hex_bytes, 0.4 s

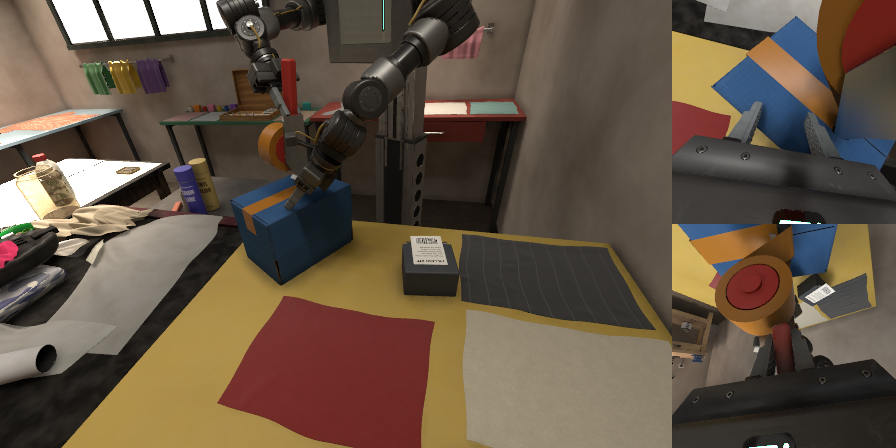R -122 175 767, 38 74 -56, 72 14 68, 22. L -129 357 680, -62 76 19, 29 0 96, 60. Base. Camera 1366, -4 54 84, 100 8 0

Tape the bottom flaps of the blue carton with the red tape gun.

7E793C7DF8A57F8755FF3800800800800800800757800800800
